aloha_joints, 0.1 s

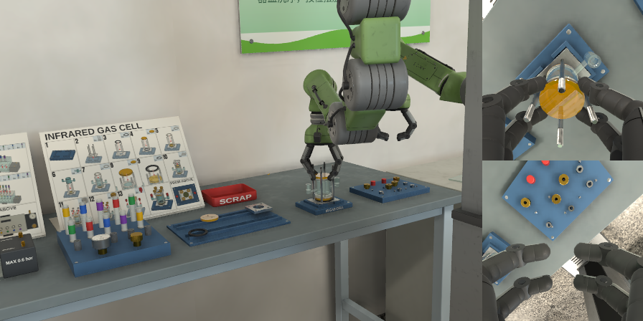R joints -4 -38 86 66 116 153 -105, 421 -173 180, 0 0 -100, -70 -71 0, 22, tips 19 -19 131, 18 19 131, -18 19 131, -18 -19 131. L joints -22 -2 47 63 128 138 15, 486 30 98, 0 0 -100, 71 71 -1, 31, tips 19 23 147, 18 -25 146, -18 -24 146, -18 23 146. Torso joints 817. Base. Camera -702 881 467, 87 -44 -21, -46 -89 -5
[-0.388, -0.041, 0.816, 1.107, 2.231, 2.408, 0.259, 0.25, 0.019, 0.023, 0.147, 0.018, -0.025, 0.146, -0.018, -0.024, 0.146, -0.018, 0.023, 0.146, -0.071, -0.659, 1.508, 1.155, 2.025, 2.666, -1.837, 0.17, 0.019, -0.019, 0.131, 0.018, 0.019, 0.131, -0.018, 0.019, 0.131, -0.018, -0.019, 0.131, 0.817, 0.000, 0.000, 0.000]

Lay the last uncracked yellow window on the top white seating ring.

[-0.387, -0.039, 0.811, 1.108, 2.235, 2.402, 0.263, 0.27, 0.019, 0.025, 0.147, 0.018, -0.026, 0.147, -0.018, -0.025, 0.146, -0.018, 0.024, 0.146, -0.071, -0.657, 1.507, 1.154, 2.025, 2.666, -1.837, 0.17, 0.018, -0.019, 0.131, 0.018, 0.018, 0.131, -0.018, 0.019, 0.131, -0.018, -0.019, 0.131, 0.817, 0.000, 0.000, 0.000]
